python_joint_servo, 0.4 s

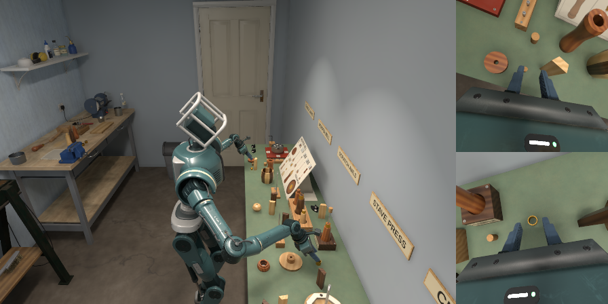R joints 52 50 -63 92 -138 59 44, 598 -289 60, 59 1 -81, 1 -100 0, 42. L joints -21 41 55 93 -118 77 -28, 325 645 83, 60 7 -80, 14 -99 2, 32. Torso joints 461. Base. Camera 254 -1254 1076, -5 89 -45, 100 4 -2
right.servo_j([0.906, 0.869, -1.101, 1.598, -2.404, 1.022, 0.762])
right.gripper.move(0.042)
left.servo_j([-0.367, 0.715, 0.952, 1.630, -2.061, 1.349, -0.494])
left.gripper.move(0.032)
torso.move(0.461)
base.move(0.000, 0.000, 0.000)

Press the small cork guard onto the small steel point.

left.servo_j([-0.355, 0.712, 0.914, 1.581, -2.106, 1.292, -0.493])
